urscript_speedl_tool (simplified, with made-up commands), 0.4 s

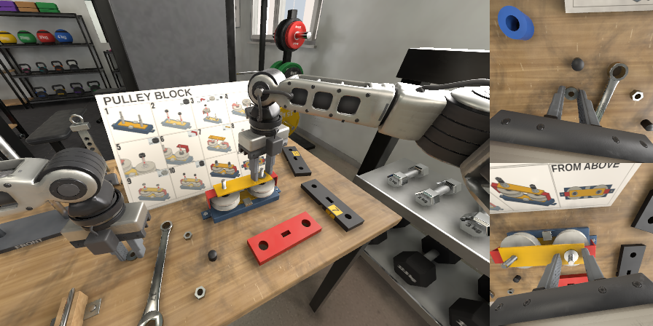R 44 290 362, 0 100 0, 82 0 57, 37. L -236 367 193, 0 100 0, 98 0 18, 24. Base. Head 0 36. Camera 379, 0 58 81, 100 0 0

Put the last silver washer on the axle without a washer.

right: speedl(in_tool([-0.033, -0.062, -0.152, -0.01, 0.01, -0.13]), a=5)
right: rq_move(184)
left: speedl(in_tool([0.000, 0.000, 0.000, 0.00, 0.00, 0.00]), a=5)
left: rq_move(255)
set_base([0.000, 0.000, 0.000])
set_head([0.00, 0.00])
